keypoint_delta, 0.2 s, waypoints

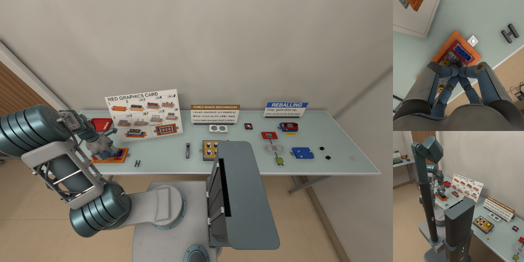R -505 684 367, 0 100 0, -4 0 -100, 7, tips 0 -13 155, 12 0 154, 0 12 154, -12 0 154. Base. Head -90 52. Camera 746, 0 79 62, 100 0 0

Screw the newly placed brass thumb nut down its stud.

R500501500511501493489501508t500501500i499500500m500499499r501500500 B500500500
